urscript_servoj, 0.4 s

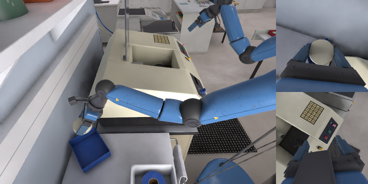R joints 6 37 106 0 -103 0, 691 -279 1289, 64 -6 -77, -10 -99 0, 94. L joints 29 44 60 -16 -69 -155, 681 616 1120, 36 49 -79, 80 -59 0, 79. Torso joints 830. Camera 191 719 1672, 55 -50 -66, -70 -71 -4
servoj([0.1049, 0.6537, 1.8426, 0.0030, -1.7980, -0.0019]) # right
rq_move(0) # right
servoj([0.5100, 0.7657, 1.0433, -0.2738, -1.2091, -2.7010]) # left
rq_move(41) # left
set_torso([0.830])

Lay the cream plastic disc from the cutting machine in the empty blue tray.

servoj([0.5120, 0.7819, 0.9631, -0.2896, -1.1466, -2.6682]) # left
rq_move(68) # left
